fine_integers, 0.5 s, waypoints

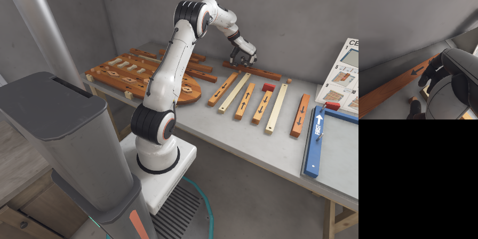R 801 -59 901, 1 0 -100, 44 -90 0, 19, tips 24 38 154, 24 95 156, 9 62 105, -14 57 94, -30 55 85. Base. Camera -234 -299 1409, 60 41 -69, 55 -83 -1
80073,-5902,90132,30585,7120,94,1925,2396,3804,15429,2449,9517,15606,882,6202,10528,-1366,5657,9395,-3028,5533,8459,0,0,0

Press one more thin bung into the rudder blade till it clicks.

79258,-6340,89905,30341,8087,38,1953,2406,3782,15481,2422,9563,15682,882,6190,10509,-1370,5655,9405,-3001,5533,8449,-4,-3,0
